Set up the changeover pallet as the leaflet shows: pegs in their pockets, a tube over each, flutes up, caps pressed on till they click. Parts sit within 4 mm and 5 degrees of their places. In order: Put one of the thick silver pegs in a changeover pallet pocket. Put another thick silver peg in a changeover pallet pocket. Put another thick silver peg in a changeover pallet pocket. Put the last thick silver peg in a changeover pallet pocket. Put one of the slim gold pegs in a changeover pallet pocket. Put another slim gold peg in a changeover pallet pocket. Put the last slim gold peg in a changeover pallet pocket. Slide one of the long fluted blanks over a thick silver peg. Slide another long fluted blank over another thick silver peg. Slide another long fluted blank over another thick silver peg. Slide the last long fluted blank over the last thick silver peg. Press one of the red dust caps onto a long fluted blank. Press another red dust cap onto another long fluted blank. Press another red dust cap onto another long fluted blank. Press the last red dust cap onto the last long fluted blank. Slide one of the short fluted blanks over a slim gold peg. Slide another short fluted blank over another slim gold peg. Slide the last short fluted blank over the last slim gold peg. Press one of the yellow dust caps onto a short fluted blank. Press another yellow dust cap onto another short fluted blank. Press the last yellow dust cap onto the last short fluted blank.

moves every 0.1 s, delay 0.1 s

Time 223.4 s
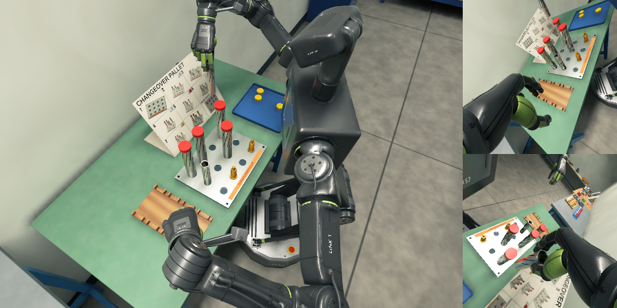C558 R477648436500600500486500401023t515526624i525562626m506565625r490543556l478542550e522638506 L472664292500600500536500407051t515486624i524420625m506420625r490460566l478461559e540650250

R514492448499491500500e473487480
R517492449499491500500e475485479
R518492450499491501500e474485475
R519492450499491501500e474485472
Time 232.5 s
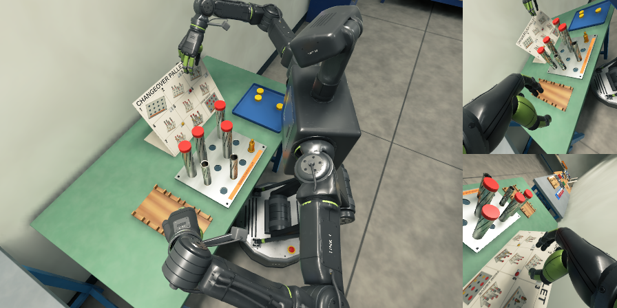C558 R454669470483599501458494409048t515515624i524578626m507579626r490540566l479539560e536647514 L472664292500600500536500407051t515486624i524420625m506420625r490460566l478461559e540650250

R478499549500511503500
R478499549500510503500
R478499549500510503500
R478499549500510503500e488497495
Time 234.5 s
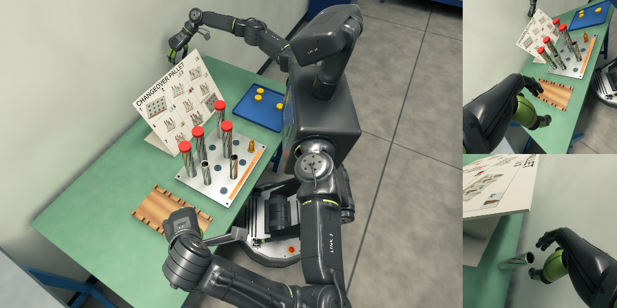C558 R428704524475596507428486432045t515517624i524577626m507577625r490540566l479539560e522659507 L472664292500600500536500407051t515486624i524420625m506420625r490460566l478461559e540649250

R500524497e498507498
R501523498499501500500i500501500
R501514500
R501504500500500500500
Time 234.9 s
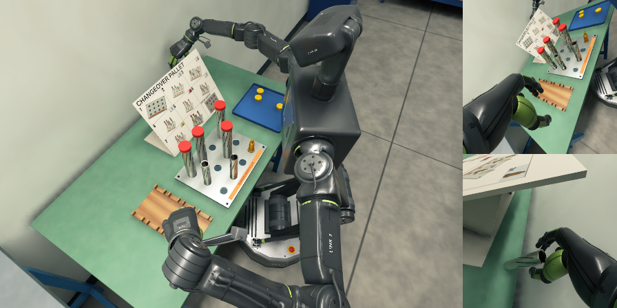C558 R427713524475597507427486433045t515517624i524577625m507577626r490540566l479539560e521662506 L471664292500600500536500407051t515486624i524420625m506420625r490460566l478461559e540650250

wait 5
R501498499
hold
hold
R501499499t500504500i500497500m500496500
Rt500505500i500495500m500494500
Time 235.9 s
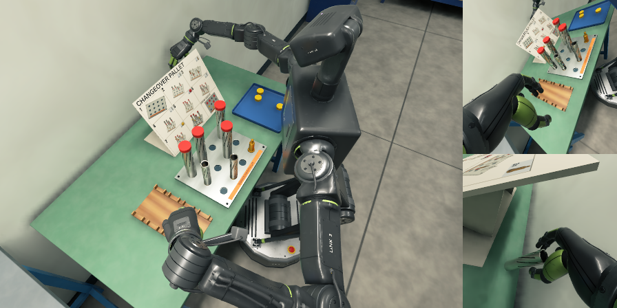C558 R427713524475597507428486432045t515517624i524577625m507577626r490540566l479539560e521662506 L472664292500600500536500407051t515486624i524420625m506420625r490460566l478461559e540649250

Ri500495500
Rt500504500i500495500m500494500
Rt500504500i500495500m500494500
Ri500495500m500494500
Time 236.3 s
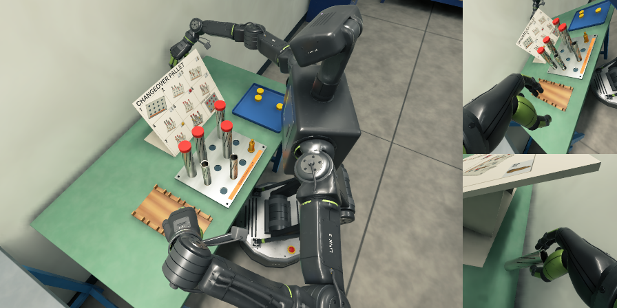C558 R427713523475597507428486432033t515522624i524571625m507570626r490540566l479539560e521662506 L472664292500600500536500407051t515486624i524420625m506420625r490460566l478461559e540649250

Rt500504500i500495500m500494500
Rt500499500i500495500m500499500
Ri500495500
Rt500505499i500499499m500496498
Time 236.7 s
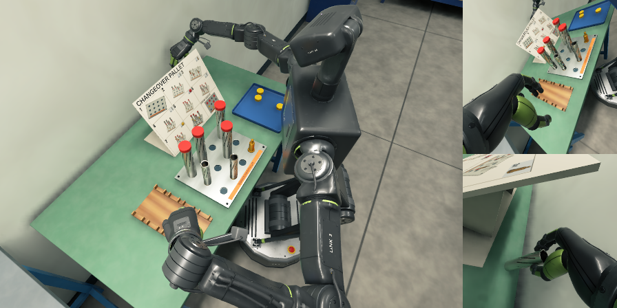C558 R427713523475597507428486432028t515522625i524565626m507566626r490540566l479539560e521662506 L472664292500600500536500407051t515486624i524420625m506420625r490460566l478461559e540649250

Rt501514497i499497498m499492497r500500498l500500498
Rt501519496i499495498m499491497r500500497l501500497
Ri499494499
Ri499493499m500491497r500500497l501501497
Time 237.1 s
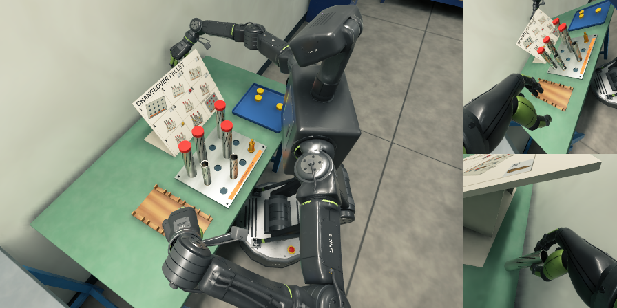C558 R427713524475597507428486432025t515525624i524565625m506565626r490540564l479539557e521662506 L472664292500600500536500407051t515486624i524420625m506420625r490460566l478461559e540649250

Rt501516496m500490496r500500497
Ri499492498l500500498
R501498500t501517495r500500497l500500498
R503487501t501518495l500500498
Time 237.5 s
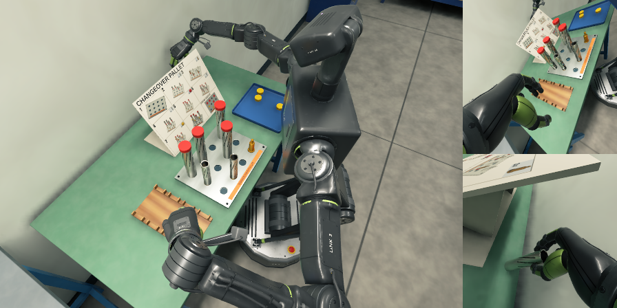C558 R427713524475597507428486432025t515525624i524565625m506565626r490540560l479540554e521662506 L472664292500600500536500407051t515486624i524420625m506420625r490460566l478461559e540649250

R505474503m500489496r500501497l500501498
R516470514t501520494i498491497l500501498
R530473526t502521494i498490497m499488495
R540476531500499500500r499501499l500501499
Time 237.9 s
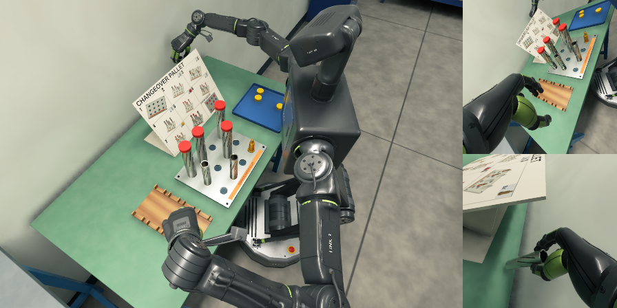C558 R434703530475597507428486432025t515525624i523565625m507565626r491541558l479541552e527658510 L471664292500600500536500407051t515486624i524420625m506420625r490460566l478461559e540649250

R542477527500496500500r499501499l500501499
R542475513500492500500t501522494
R541472496499487500500
R540470483499483500500m500489496r500502499
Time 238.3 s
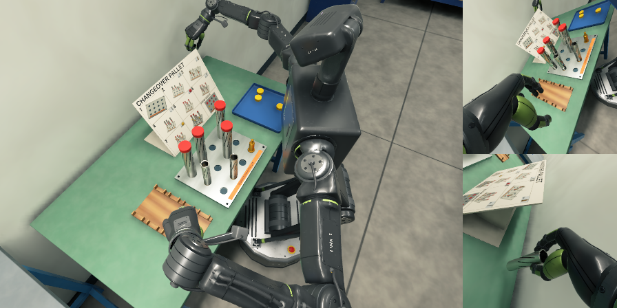C558 R452693536474596504436486424024t516525624i523564625m506565625r490542557l478542551e540654515 L472664292500600500536499407051t515486624i524420625m506420625r490460566l478461559e540649250

R537470475500481499500
R534471473500481499500
R533471472499480499500
R532473471499480500500
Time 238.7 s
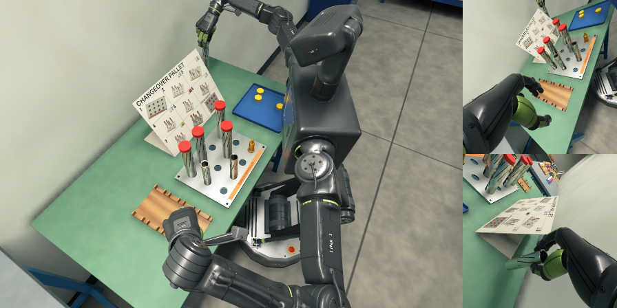C558 R468681525474596497460486409024t516525625i523565625m506565626r490543556l478542551e551651517 L472664292500600500536499407051t515486624i524420625m506420625r490460566l478461559e540650250

R531475469499481500500t500522493
R530477465499481499500
R529480462499480499500
R526484460499480500500
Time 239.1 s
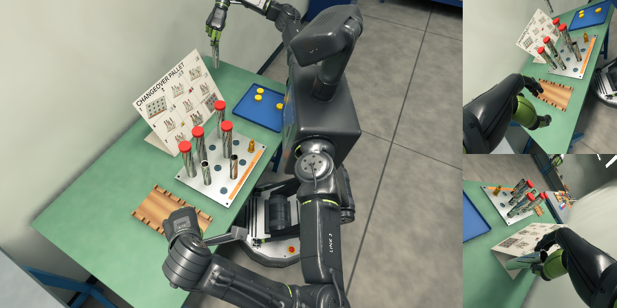C558 R481672511476597490487486402024t516525624i523565625m506565626r490543556l478542551e558650518 L472664292500600500536499407051t515486624i524420625m506420625r490460566l478461559e540650250

R524487459499481500500
R521491456499481499500
R520493454499480499500
R518496452499480500500
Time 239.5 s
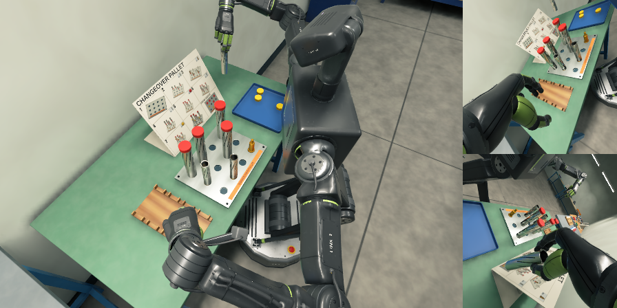C558 R490668492480597483516487402024t516525624i523565625m506565626r490543556l478542551e561649518 L472664292500600500536499407051t515486624i524420625m506420625r490460566l478461559e540650250

R516498451499481500500t499521494
R515499452499481499500
R516499452499481499500
R516498452499481500500
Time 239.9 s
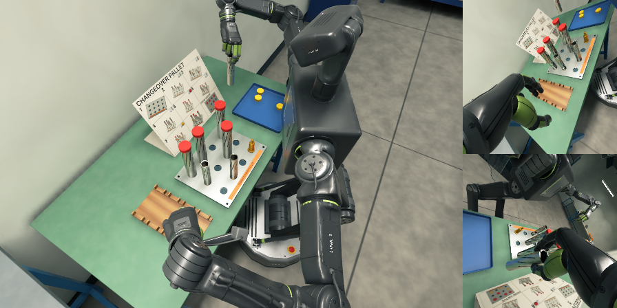C558 R497668472486597479543487411024t514525624i523564625m506565626r490543556l478542551e557650518 L472664292500600500536499407051t515486624i524420625m506420625r490460566l478461559e540650250

R516498453499481500500e479499498 Le500501500
R515499453499481500500e474498497
R515498453499481500500e469499495
R516499453499481499500e464500493
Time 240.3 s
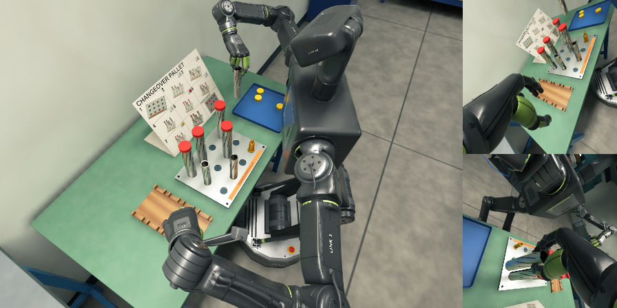C558 R504668451492597475567487427024t514525624i523564625m506565626r490543556l478542551e546649516 L472664292500600500536499407051t515486624i524420625m506420625r490460566l478461559e540650250

R516499453499481500500e459499489
R517498452499481500500e455499486
R517498452499481500500e451499481
R517502452499481500500t502521494m500488495e448497474
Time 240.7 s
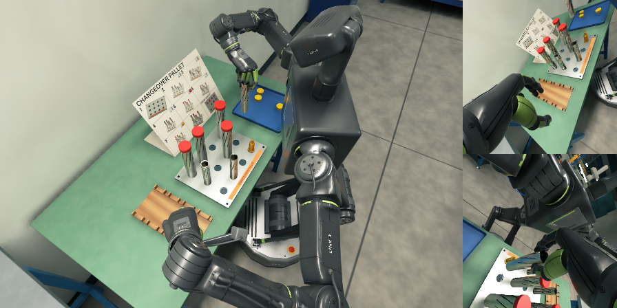C558 R511668430500597474585487449024t514525624i523564625m506565626r490543556l478542551e526649510 L472664292500600500536500407051t515486624i524420625m506420625r490460566l478461559e540650250

R517508453499482500500
R514522462499486500500
R510536474499490499500
R507539486499494500500e488520490
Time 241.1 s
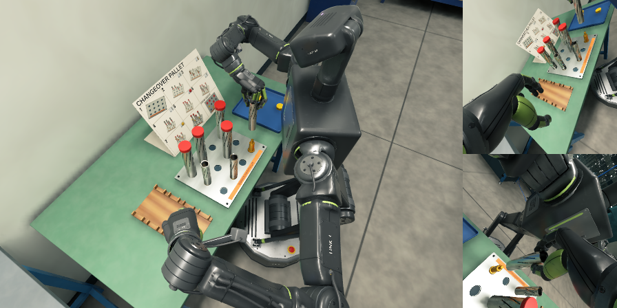C558 R517678413506597475594486469024t515525624i523564625m506565626r490543556l478542551e508653498 L471664291500600500536500407051t515486624i524420625m506420625r490460566l478461559e540650250

R504532496e499515499
R502518500e502507501
R501505501
hold
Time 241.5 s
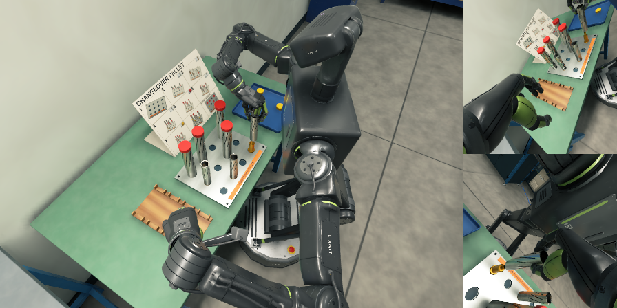C558 R518687412506597475595486471024t515525624i523564625m506565626r490543556l478542551e508656498 L472664292500600500536500407051t515486624i524420625m506420625r490460566l478461559e540650250

hold
hold
hold
R501499502
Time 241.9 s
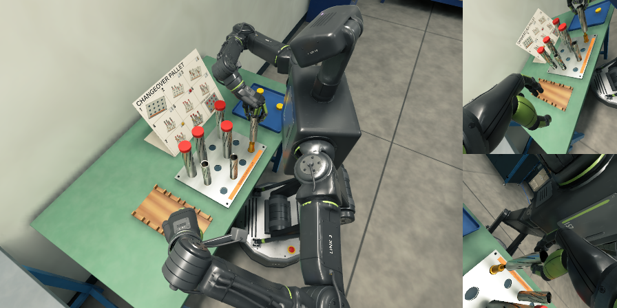C558 R518687412506597475595486471024t515525624i523564625m506565626r490543556l478542551e508657498 L472664292500600500536500407051t515486624i524420625m506420625r490460566l478461559e540650250

R501499503
hold
R501499501
hold
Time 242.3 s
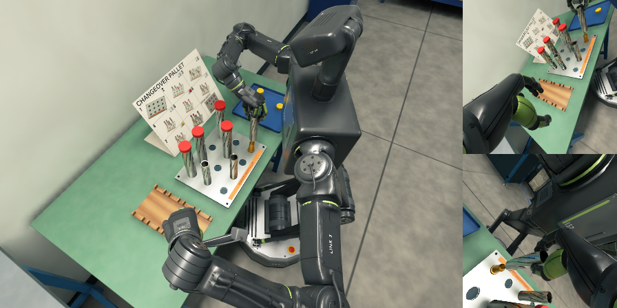C558 R518687412506597475595486471024t515525624i523564625m506565626r490543556l478542551e509657498 L472664292500600500536500407051t515486624i524420625m506420625r490460566l478461559e540650250

hold
R502506502501500501500
R503513503502500503500
R502514503502500502500
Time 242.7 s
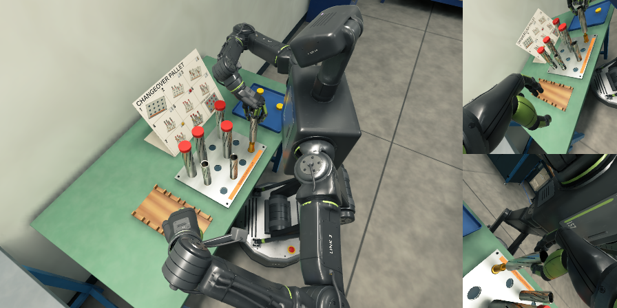C558 R518690412504597476595489471024t515525624i523564625m506565626r490543556l478542551e509658498 L472664292500600500536500407051t515486624i524420625m506420625r490460566l478461559e540650250

R501512502
R501507501
hold
hold
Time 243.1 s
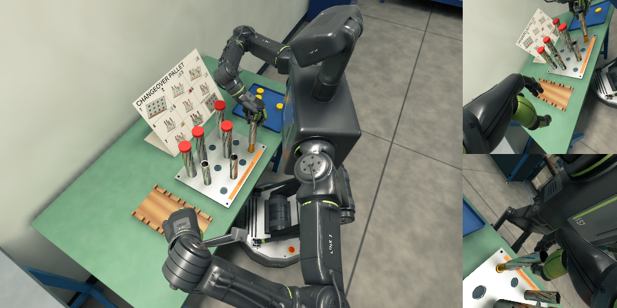C558 R518694413504597477595489471024t515525624i523564625m506565626r490543556l478542551e509660498 L472664292500600500536500407051t515486624i524420625m506420625r490460566l478461559e540650250

hold
R501500502
R501502502501500501500
R501504501
R501504501
R501504501
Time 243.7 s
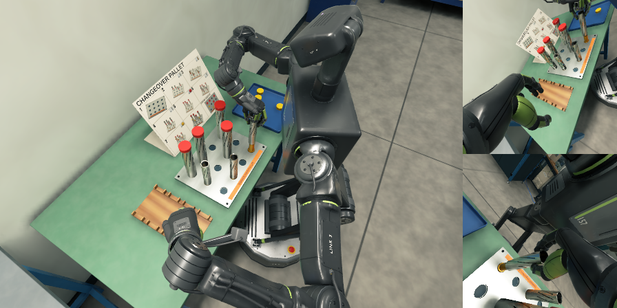C558 R518696413503598478595490471024t515525624i523564625m506565626r490543556l478542551e509660498 L472664292500600500536500407051t515486624i524420625m506420625r490460566l478461559e540650250

R501504501
R501502501
R501500501
hold
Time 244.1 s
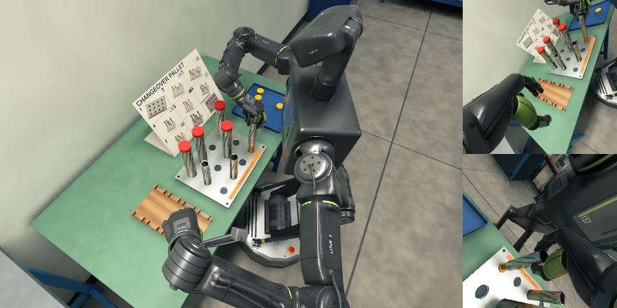C558 R518698413503598478595490471024t515525624i523564625m506565626r490543556l478542551e509661498 L472664292500600500536500407051t515486624i524420625m506420625r490460566l478461559e540650250

hold
R502509501
R502520501
R501523501
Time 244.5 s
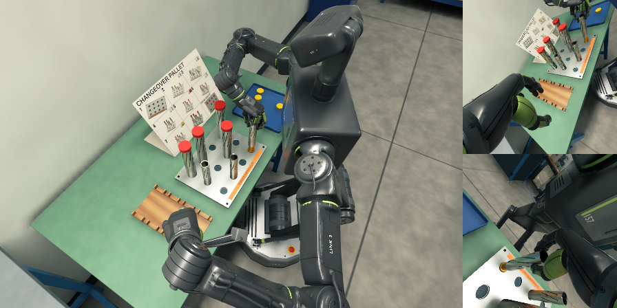C558 R518702413504598478595490471024t515525624i523564625m506565626r490543556l478542551e510664498 L472664292500600500536500407051t515486624i524420625m506420625r490460566l478461559e540650250

R501519501
R501513501e501504500
R501509501e500501500
hold
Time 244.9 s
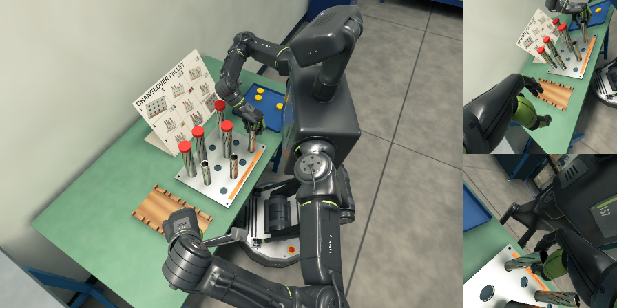C558 R518709413504597478595490471024t515525624i523564625m506565626r490543556l478542551e511666498 L472664292500600500536500407051t515486624i524420625m506420625r490460566l478461559e540650251

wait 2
Rt502516496i499493498m500491497
Rt500506499i500498499m500497499
Rt500499500i500501500m500501500
Rt500497500i500503500m500503500
Rt500495500i500505500m500505500
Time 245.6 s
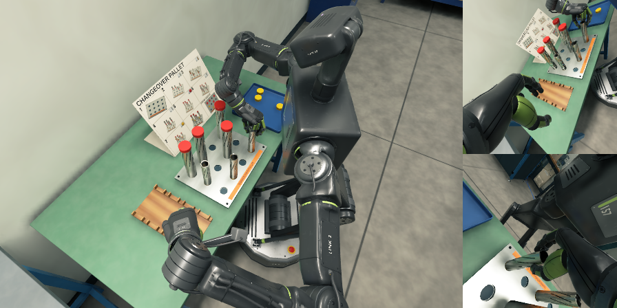C558 R517709413503598478595490470028t515523625i524566625m507567626r490543556l478542551e511666498 L471664292500600500536500407051t515486624i524420625m506420625r490460566l478461559e539650251

Rt500490499i500512500m500513499r500498503l500499504
Rt500494499i500510500m500510499r500499503l500499503
R502494501t500497500i500506500m500506500r500498506l501498506
R501485501t500501500r500499503l500499503
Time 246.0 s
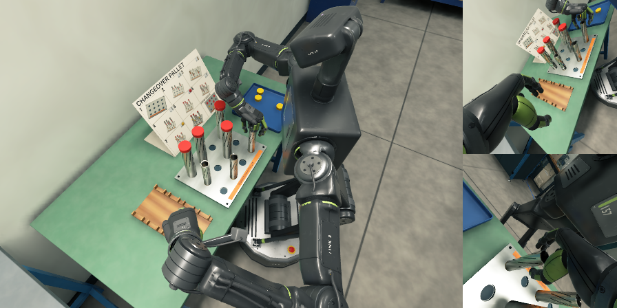C558 R518709413503598478595490470047t515516624i524577625m507578625r490542560l478540555e511666498 L471664292500600500536500407051t515486624i524420625m506420625r490460566l478461559e539650251

R501474501m500499500r500500502l500500503
R501464501r500500502l500500502
R501458501
R501458500r500500502e494478498
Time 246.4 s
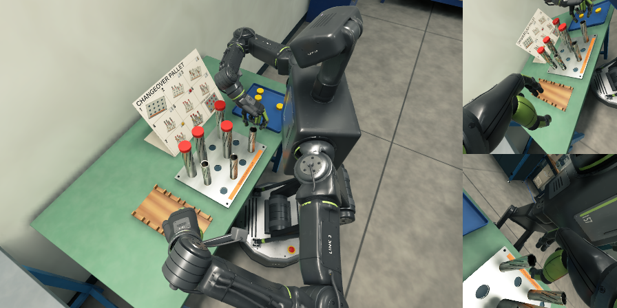C558 R518694413503597478595490470045t515517624i524577625m507577625r490541563l478540558e509660498 L472664292500600500536500407051t515486624i524420625m506420625r490460566l478461559e540650251

R501462501r500500502l501500501e495477497
R500470501r500500502
R500481501
R501492501r500499501l500500501
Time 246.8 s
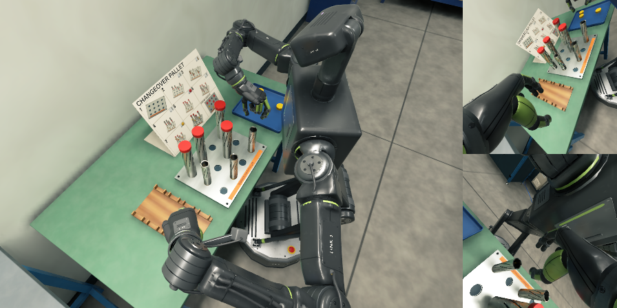C558 R517681413503598478595490471045t515517624i524577625m507577625r490541565l479540559e507652497 L472664292500600500536500407051t515486624i524420625m506420625r490460566l478461559e540649250

Rr500499501
hold
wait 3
B495502492
B486505477
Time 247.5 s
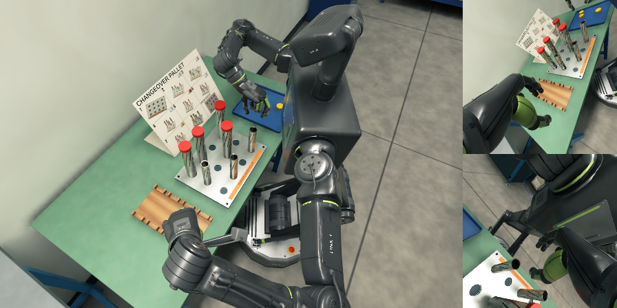C558 R518681413503597478595490470045t515517624i524577625m507577625r490540566l478539560e509652497 L471664292500600500535500406051t515486624i524420625m506420625r490460566l478461559e540649250

R504499500500500500500 B475509460
B467512447
B461515438
B460516435
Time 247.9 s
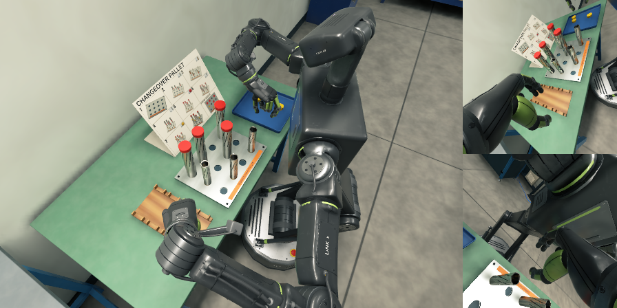C558 R534681414501597478590490458045t515517624i524577625m507577625r490540566l478539560e540652499 L472664300500600500523500403051t515486624i524420625m506420625r490460566l478461559e534649249

B462515437
B467513446
B474510458
B485506474
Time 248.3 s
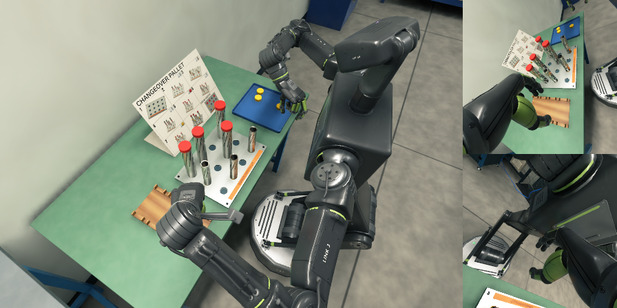C558 R555681411496597478581490443045t515517624i524577625m507577625r490540566l478539560e573652494 L474664310500600500505500400051t515486624i524420625m506420625r490460566l478461559e525649250

hold
hold
hold
hold
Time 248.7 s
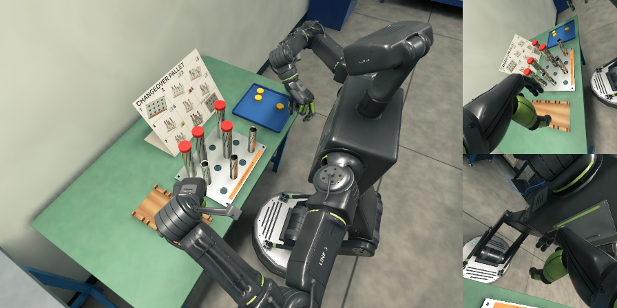C558 R558681410496597478580490440045t515517624i524577625m507577625r490540566l478539560e576652494 L473664312500600500502500400051t515486624i524420625m506420625r490460566l478461559e524649250

hold
hold
hold
hold
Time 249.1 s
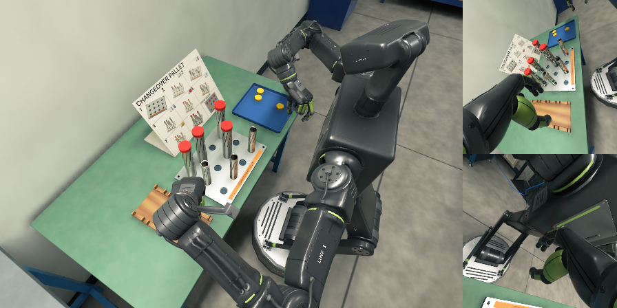C558 R558681410496597478580490440045t515517624i524577625m507577625r490540566l478539560e576652494 L474664311500600500502500400051t515486624i524420625m506420625r490460566l478461559e524649250

hold
hold
R499502509500505500500t500496500i500504500m500504500
R497505519501510499500
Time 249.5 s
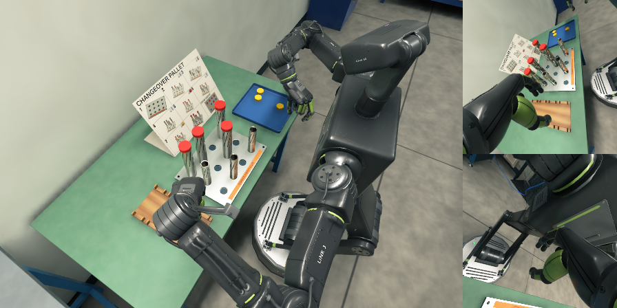C558 R557681411496597478579490440045t515517624i524577625m507577625r490540566l478539560e578653494 L473664312500600500502500400051t515486624i524420625m506420625r490460566l478461559e524649250

R495510527501514498500i500504500
R493515531501517498500
R492518533501518498500
R492517532502518498500
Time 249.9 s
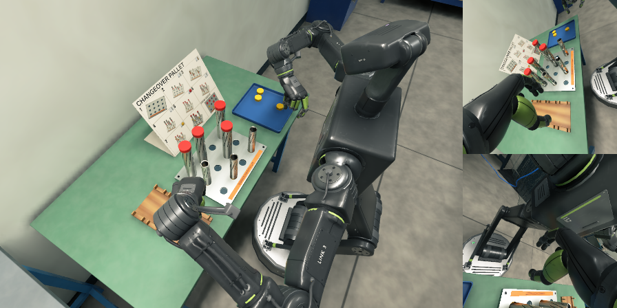C558 R554687423494598480563488423053t515513624i524581625m507581625r490540566l478539560e594655498 L474664312500600500502500400051t515486624i524420625m506420625r490460566l478461559e524649250

R492516531502518498500
R492516530502518498500
R492516529502518498500
R492516529502519498500
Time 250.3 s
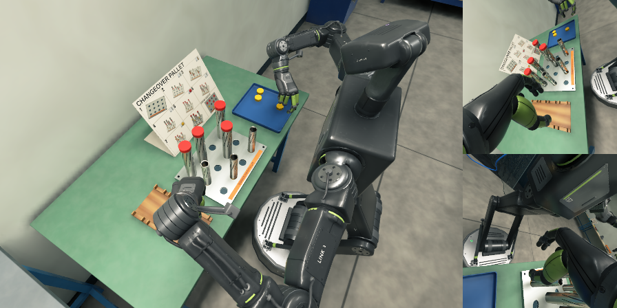C558 R550694436493598484539488409053t515513624i524581625m507581625r490540566l478539560e607656499 L474664312500600500502500400051t515486624i524420625m506420625r490460566l478461559e524649250

R493516529502519498500
R493515529501518498500
R493515528501518498500
R493515527502518498500
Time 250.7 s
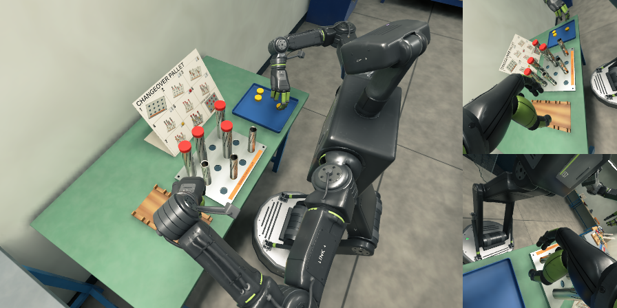C558 R546701449492599488512489401053t515513624i524581625m507581625r490540566l478539560e615656499 L474664312500600500502500400051t515486624i524420625m506420625r490460566l478461559e524649250

R492515527502518498500
R492515528502518498500
R492515529502518498500
R493515529502518498500
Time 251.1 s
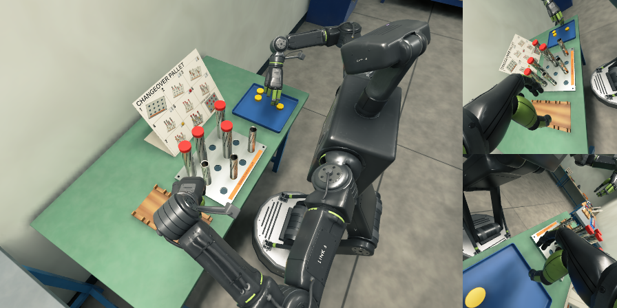C558 R542708462493599492484491402053t515513624i524581625m507581625r490540566l478539560e619656498 L474664312500600500502500400051t515486624i524420625m506420625r490460566l478461559e524649250

R493515529501518498500
R492515528501518498500
R492516529502519498500
R492516530502519498500
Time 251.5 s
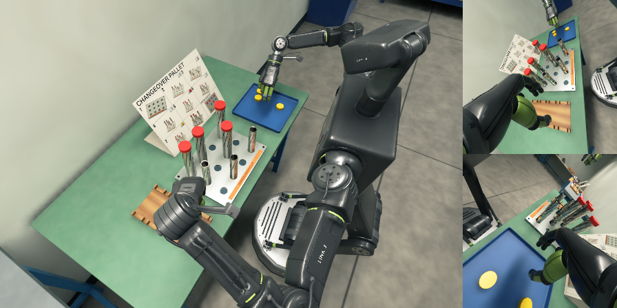C558 R538715475495600495457494410053t515513624i524581625m507581625r490540566l478539560e621657498 L474664312500600500502500400051t515486624i524420625m506420625r490460566l478461559e524649250

R492517531502518498500e497499501
R491517531502518498500
R491517531502518498500
R492518530502517498500
